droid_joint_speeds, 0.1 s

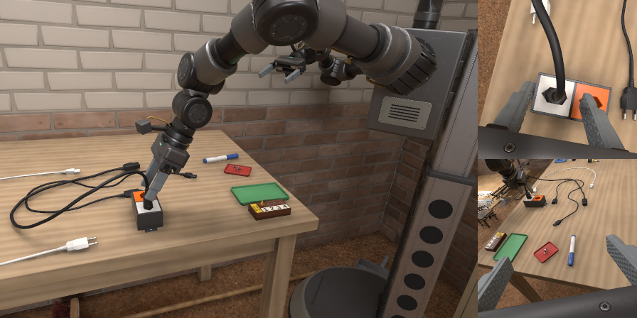R joints 64 37 -48 127 -57 -11 -87, 487 -26 281, 28 87 -40, 95 -31 0, 110. L joints -56 124 22 97 -46 -14 -6, 529 610 92, 30 36 -88, 76 -65 0, 56. Torso joints 706. Camera 65 1138 464, 39 -84 -38, -89 -45 8

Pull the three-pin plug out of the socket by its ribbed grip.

[0.00, 0.00, 0.00, 0.01, 0.00, 0.00, 0.01, 0.00, -0.14, 0.00, 0.00, -0.03, 0.11, -0.06, 0.00, 0.50, 0.000]
